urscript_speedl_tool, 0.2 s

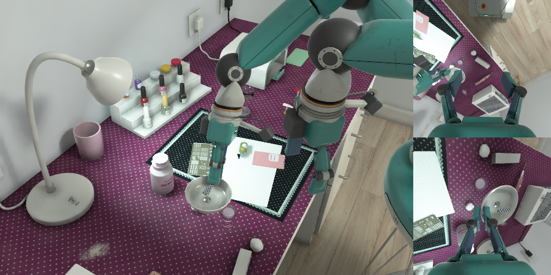R 23 649 637, -14 92 -37, -28 -40 -87, 5. L 167 488 496, -1 100 3, 27 4 -96, 80. Camera 777, 0 65 76, 100 -1 0

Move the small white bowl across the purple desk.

speedl(in_tool([0.201, -0.204, -0.032, 0.03, 0.53, -1.15]), a=5) # right
rq_move(254) # right
speedl(in_tool([0.032, -0.081, 0.205, 0.33, -0.02, -0.15]), a=5) # left
rq_move(83) # left
